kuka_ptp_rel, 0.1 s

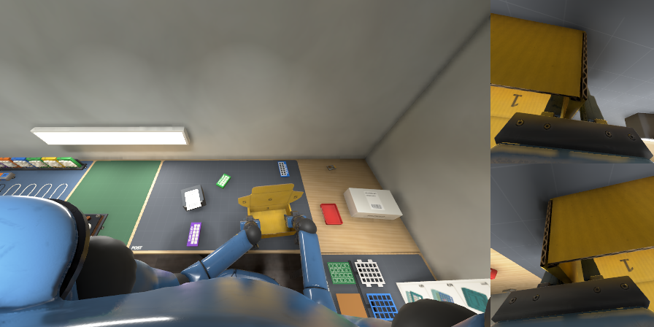R joints -2 -9 90 10 -50 -18, 477 -175 28, 51 14 -85, -27 96 0, 32. L joints -42 -7 88 -30 -64 66, 418 44 30, 53 13 -84, -24 97 0, 32. Torso joints 805. Base. Camera 104 12 925, 62 10 -78, 16 -99 0

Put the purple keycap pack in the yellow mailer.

R: PTP_REL {A1 -0.10, A2 -0.78, A3 4.09, A4 -0.51, A5 -3.20, A6 0.81}
L: PTP_REL {A1 -0.08, A2 -1.06, A3 5.31, A4 0.87, A5 -3.68, A6 -2.19}
